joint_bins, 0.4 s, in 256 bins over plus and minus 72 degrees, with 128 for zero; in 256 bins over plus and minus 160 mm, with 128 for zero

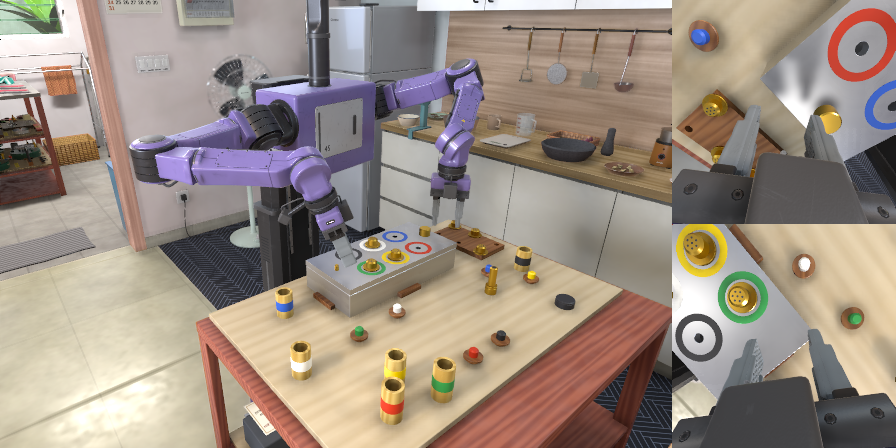R joints 133 93 45 127 -64 -81 7, 428 -310 158, 24 29 -93, 77 -64 0, 47. L joints 111 19 63 96 -47 -81 32, 477 29 138, 0 -1 -100, -86 -50 1, 47. Torso joints 731. Base. Camera 1010 -970 634, -62 67 -42, 74 68 -1

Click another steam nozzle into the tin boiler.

128 128 128 128 128 128 128 129 119 137 121 116 121 135 118 126 128 128 128 128
